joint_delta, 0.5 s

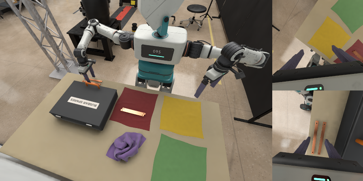R joints 75 114 -83 122 -88 81 -82, 242 -510 30, 0 0 -100, 100 0 0, 66. L joints 114 75 -79 125 117 -113 104, 306 317 217, 0 0 -100, 73 -68 0, 128. Torso joints 329. Base. Camera 822 53 780, -58 -17 -79, -26 97 -2

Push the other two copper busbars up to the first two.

R496494494497495491503500 B500500500
